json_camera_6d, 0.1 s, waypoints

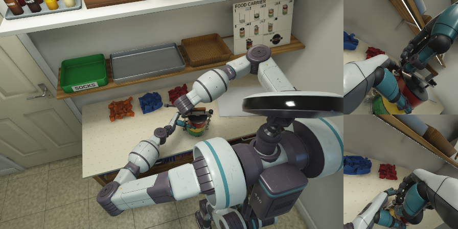R 83 -15 1256, 4 58 81, 28 -79 55, 41, tips 21 27 153, 34 89 154, 9 89 154. L 130 33 1324, 96 2 27, 14 80 -58, 106, tips 21 5 154, 29 -123 155, 6 -120 155. Base. Camera 2036, -2 -58 -81
{"right": {"position": [0.083, -0.015, 1.256], "rotation": [-0.961, -0.202, 0.190, 0.275, -0.787, 0.553], "gripper": 0.041, "thumb": [0.021, 0.027, 0.153], "index": [0.034, 0.089, 0.154], "middle": [0.009, 0.089, 0.154]}, "left": {"position": [0.130, 0.033, 1.324], "rotation": [0.230, -0.598, -0.768, 0.142, 0.801, -0.581], "gripper": 0.106, "thumb": [0.021, 0.005, 0.154], "index": [0.029, -0.123, 0.155], "middle": [0.006, -0.120, 0.155]}, "base": [0.000, 0.000, 0.000]}

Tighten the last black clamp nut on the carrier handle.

{"right": {"position": [0.084, -0.015, 1.255], "rotation": [-0.977, 0.191, -0.100, -0.213, -0.791, 0.574], "gripper": 0.041, "thumb": [0.022, 0.027, 0.153], "index": [0.034, 0.089, 0.154], "middle": [0.009, 0.088, 0.154]}, "left": {"position": [0.130, 0.033, 1.324], "rotation": [0.232, -0.595, -0.769, 0.144, 0.803, -0.578], "gripper": 0.092, "thumb": [0.019, -0.018, 0.157], "index": [0.029, -0.112, 0.157], "middle": [0.007, -0.109, 0.155]}, "base": [0.000, 0.000, 0.000]}
